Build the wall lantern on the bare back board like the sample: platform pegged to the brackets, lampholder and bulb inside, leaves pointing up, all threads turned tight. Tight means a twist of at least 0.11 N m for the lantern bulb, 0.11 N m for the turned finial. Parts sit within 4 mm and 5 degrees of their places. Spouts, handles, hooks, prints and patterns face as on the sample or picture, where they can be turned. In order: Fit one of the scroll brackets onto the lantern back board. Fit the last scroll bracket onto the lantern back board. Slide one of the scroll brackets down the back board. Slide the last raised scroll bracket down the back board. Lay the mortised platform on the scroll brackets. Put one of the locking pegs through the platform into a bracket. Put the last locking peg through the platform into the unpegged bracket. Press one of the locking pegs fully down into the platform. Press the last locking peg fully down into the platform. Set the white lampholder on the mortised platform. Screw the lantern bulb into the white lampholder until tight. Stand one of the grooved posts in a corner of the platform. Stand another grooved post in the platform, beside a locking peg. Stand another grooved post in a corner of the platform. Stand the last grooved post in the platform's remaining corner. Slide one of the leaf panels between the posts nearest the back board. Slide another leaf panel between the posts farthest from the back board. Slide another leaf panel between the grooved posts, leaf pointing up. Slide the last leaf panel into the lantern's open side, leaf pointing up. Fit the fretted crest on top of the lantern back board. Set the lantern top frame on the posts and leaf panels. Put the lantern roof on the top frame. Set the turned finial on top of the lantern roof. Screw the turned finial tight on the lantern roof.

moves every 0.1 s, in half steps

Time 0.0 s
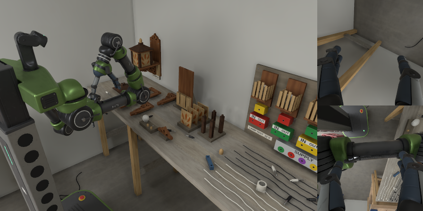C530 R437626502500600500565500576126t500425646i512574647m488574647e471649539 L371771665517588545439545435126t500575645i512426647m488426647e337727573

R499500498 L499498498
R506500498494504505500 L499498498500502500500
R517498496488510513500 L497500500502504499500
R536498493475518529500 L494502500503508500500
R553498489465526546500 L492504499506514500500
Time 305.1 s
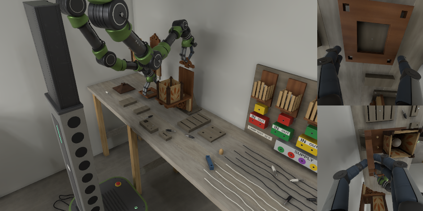C530 R545633630499600500421499439007t500489644i512513646m488513646e488604549 L482715680500600500580501560126t500575645i512427647m488426647e415622611

L499496496
R498496494
hold
hold
hold
R500506497497500505500
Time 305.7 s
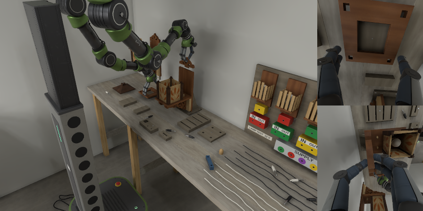C530 R545632629499600500421499439007t500489644i512513646m488513646e488604549 L482715679500600500580501560126t500575645i512427647m488426647e415622611

R500512500495500510500
R500518500493500511500
R502522499495500510500t500525487i500476488
R500528497
R500532497
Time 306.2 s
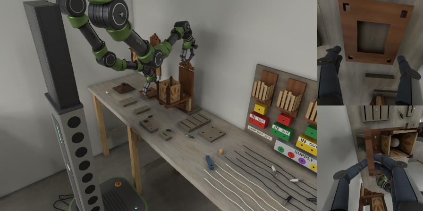C530 R545636630493600497421492439007t500488644i512513646m488513646e490602550 L482715679500600500580501560126t500575645i512427647m488426647e415622611

R499536496 L497496497
R499540496
R499536496
hold
R499522496t500527484i500478490m500476489
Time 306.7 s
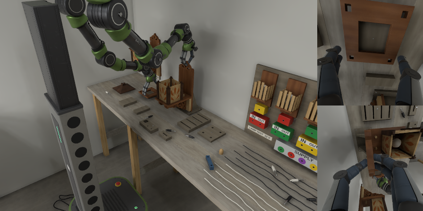C530 R545639630493600497421493439007t500488644i512513645m488513646e490602550 L482714679500600500580500560126t500575645i512427647m488426647e415622611

hold
hold
R499512496t500514494i500488496m500487495
R498502494t500499501i500499500m500499500
R498500494t500498501i500501500m500501500
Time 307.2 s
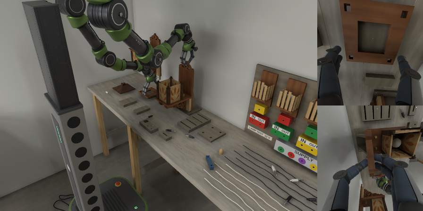C530 R545639630493600497421492439010t500488644i512515646m488514647e490602550 L482714679500600500580500560126t500575645i512427647m488426647e415622611

Rt500497501i500502500m500502500
Rt500497500i500503500m500503500
Rt500492500i500507500m500507500
Rt500491500i500507500m500507499
Rt500493501i500505500m500505500
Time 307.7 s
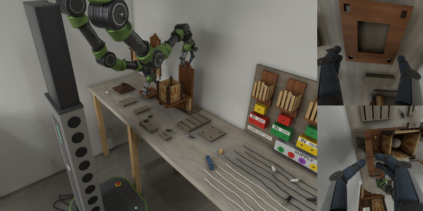C530 R545640630493600497421492439023t500481645i512521646m488520647e489603549 L482714679500600500580500560126t500575645i512427647m488426647e414622611

Rt500496501m500503500
R500496497
R500476497t500499500 L500498497
R500452497t500499500 L502496496
R500434494501504502500
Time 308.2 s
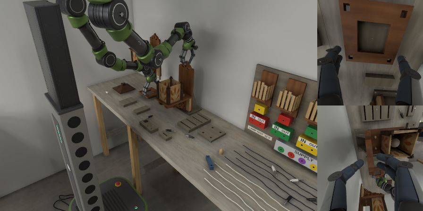C530 R545636630493600497421492439029t500476645i512523646m488523647e490602550 L482714679500600500580501560126t500575645i512427647m488426647e414622611

R504430486501510502500
R513448463503520503500
R525474437504532502500
R536510406505546503500
R546540384505556503500 L500496497
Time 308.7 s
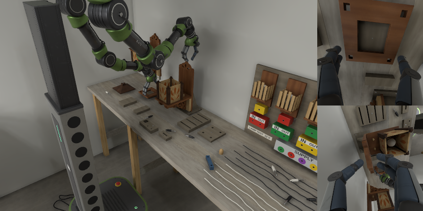C530 R549630621491600501412492454030t500476645i512523646m488523647e491603547 L482714679500600500580501560126t500575645i512427647m488426647e414622611

R550566373507560505500
R550584373507562505500
R546598379507562505500
R543608384508564503500 L499498498
R540616390507564502500
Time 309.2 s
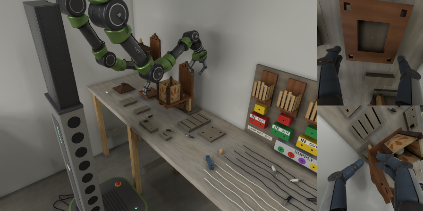C530 R558647598490599510401490493030t500476645i512523646m488523647e490614532 L482714679500600500580501560126t500575645i512427647m488426647e414622611

R537620395507566502500
R532626399507566505500
R529628402507568505500
R526632404507568505500
R522632405508568503500
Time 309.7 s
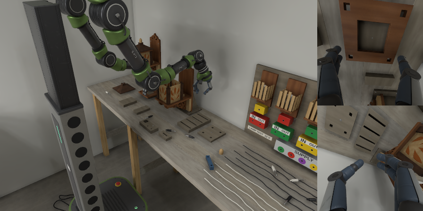C530 R564669581492598517406487532030t500476645i512523646m488523647e486621521 L482714679500600500580500560126t500575645i512427647m488426647e415622611

R517634406508570503500
R512632406508570503500
R509626406507566502500
R504616407505560503500
R501594418504548502500
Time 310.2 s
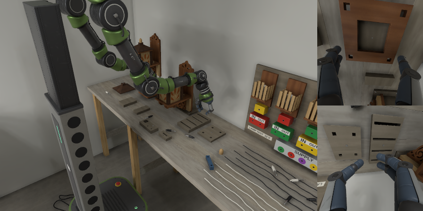C530 R567696562500597525432482571030t500476645i512523646m488523647e484623514 L482714679500600500580500560126t500575645i512427647m488426647e415622611

R497572434504534502500
R496544459503520500500
hold
hold
hold
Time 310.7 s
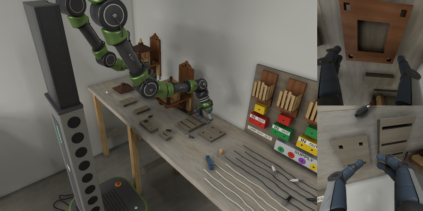C530 R567703556502596526441480578030t500476645i512523646m488523647e483624511 L483714679500600500580501560126t500575645i512427647m488426647e415622611

R499498498
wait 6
Lt500502499i500498499m500498499
Lt500509496i500490496m500491496
Lt500519489i500480489m500481489
Lt500524484i500475484m500476484
Lt500520485i500479485m500479485
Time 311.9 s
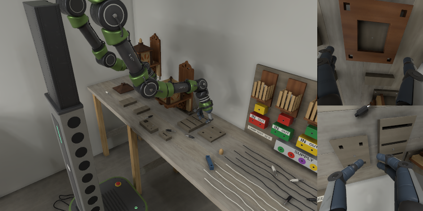C530 R567703556502597526441480578030t500476645i512523646m488523647e483624511 L483714679500600500580501560126t500591637i512410638m488411638e415622611

hold
hold
hold
hold
L499514498t500491506i500510506m500510506
L502528499502500499500t500487509i500513509m500513509
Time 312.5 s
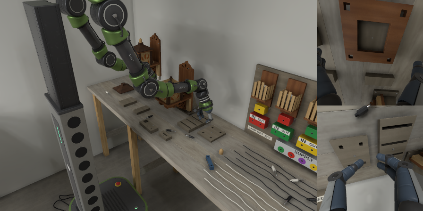C530 R567703556502597526441480578030t500476645i512523646m488523647e483624511 L483714679500600500580501560126t500602628i512399630m488399630e415622611

L502538499i500513508m500513508
L502538499t500489508i500512508m500511508
L499526498t500494504m500508505
Lt500495504
L497504497t500496502m500504502
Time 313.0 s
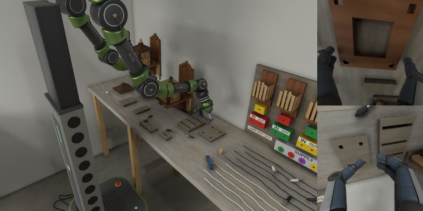C530 R567703556502597526441480578030t500476645i512523646m488523647e483624511 L483720679500600500580500560126t500587638i512415640m488415640e418619615

R497498500 Lt500490505i500507503m500508504
Lt500499501i500501501m500501501
Lt500501500m500499500
Lt500500501i500501501m500502501
Lt500490504i500511504m500512504
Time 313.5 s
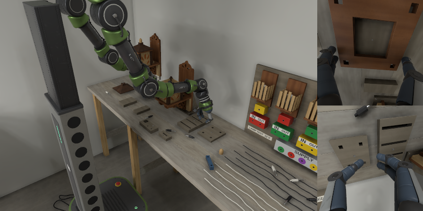C530 R567703556502597526441480578030t500476645i512523646m488523647e483624511 L483721679500600500580500560126t500583641i512418642m488418642e418619615

Lt500487505i500513505
Lt500488503
Lt500494503i500512503m500513503
Lt500481507i500523505m500524505
Lt500466509i500533505m500534505
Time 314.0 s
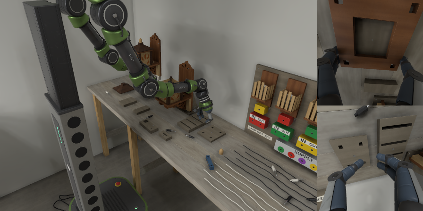C530 R567703556502597526441480578030t500476645i512523646m488523647e484624511 L483721679500600500580500560126t500579643i512428645m488428645e418619615

Lt500458509i500532505m500534505
hold
Lt500459508
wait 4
L496500498
hold
hold
hold
Rt500492500i500508500m500508500 L496484498
L497464497498502501500
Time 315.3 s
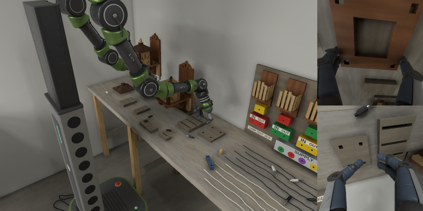C530 R567703556502597526441480578036t500473645i512526646m488526647e484624511 L483720679500600500580500560126t500577644i512429645m488429645e418619614

R499498498 L503434492500514500500
L513406484500526500500
L521382463500540500500
L530362443500550500500
L534354423500558500500
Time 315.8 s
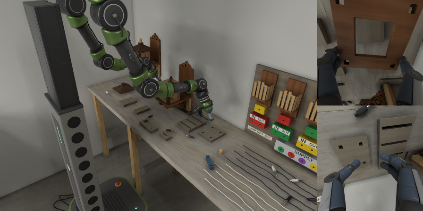C530 R567703556502597526441480578045t500468645i512531646m488531647e484624511 L485704675500600500589500546126t500577644i512429645m488429645e412624607

L534352410500560500500
L530356400499562498500
L525360391499562498500
L520366385499562498500
L515372376500564500500
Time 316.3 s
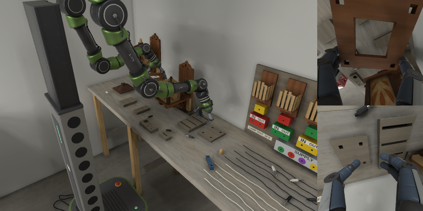C530 R567703556502597526441480578045t500468645i512531646m488531647e484624511 L491677657501600501600499508126t500577644i512429645m488429645e407627599

L513378371500566500500
L512386363500570500500
L515396358498572501500
L522408350498574501500
L535428344498578501500
